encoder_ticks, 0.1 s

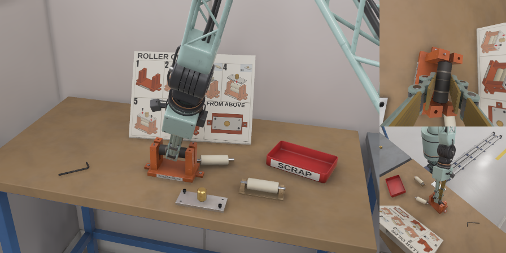R joints 38 40 119 -131 13 86, 646 -555 85, 28 -43 -86, 2 -89 46, 31. Torso joints 159. Camera 301 475 721, 25 -85 -46, -96 -28 0
2481,2501,3403,559,2196,3027,31,159

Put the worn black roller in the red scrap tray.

2481,2479,3398,664,2179,2920,1,159
